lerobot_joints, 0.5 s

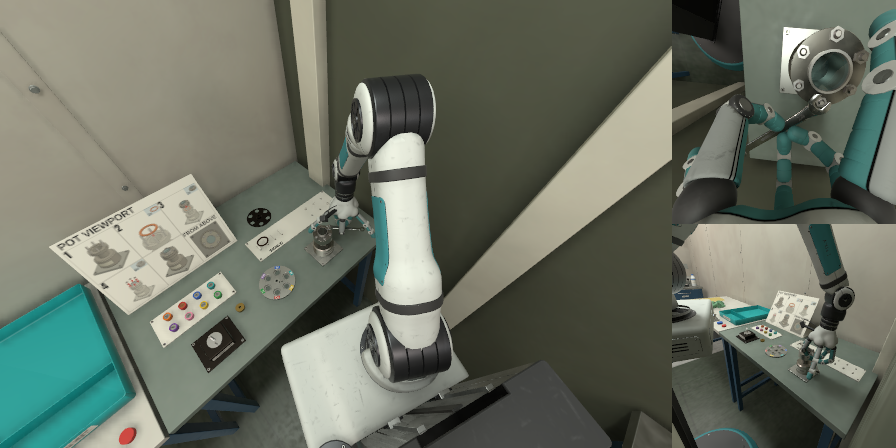R joints 13 35 112 4 41 13, 508 -89 115, -12 8 -99, 87 -48 -14, 8, tips 0 -12 132, 110 -36 130, 7 9 132, -7 10 132, -110 -36 130. Torso joints 807. Camera 10 156 885, 55 -24 -80, -40 -92 0
{"j1.pos": 12.9, "j2.pos": 34.8, "j3.pos": 111.9, "j4.pos": 4.2, "j5.pos": 40.9, "j6.pos": 12.7, "grip.pos": 5, "thumb_x.pos": 0.0, "thumb_y.pos": -12.3, "thumb_z.pos": 132.2, "index_x.pos": 110.1, "index_y.pos": -35.9, "index_z.pos": 130.2, "middle_x.pos": 7.4, "middle_y.pos": 9.5, "middle_z.pos": 131.6, "ring_x.pos": -6.8, "ring_y.pos": 9.7, "ring_z.pos": 131.5, "little_x.pos": -110.1, "little_y.pos": -35.5, "little_z.pos": 130.4, "t1.pos": 807.1}

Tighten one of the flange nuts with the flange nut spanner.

{"j1.pos": 13.1, "j2.pos": 34.0, "j3.pos": 113.5, "j4.pos": 5.4, "j5.pos": 39.7, "j6.pos": 18.3, "grip.pos": 0, "thumb_x.pos": 0.0, "thumb_y.pos": -9.4, "thumb_z.pos": 129.7, "index_x.pos": 111.7, "index_y.pos": -36.8, "index_z.pos": 128.7, "middle_x.pos": 6.1, "middle_y.pos": 7.4, "middle_z.pos": 130.1, "ring_x.pos": -6.3, "ring_y.pos": 8.0, "ring_z.pos": 130.4, "little_x.pos": -111.9, "little_y.pos": -36.0, "little_z.pos": 128.4, "t1.pos": 807.1}
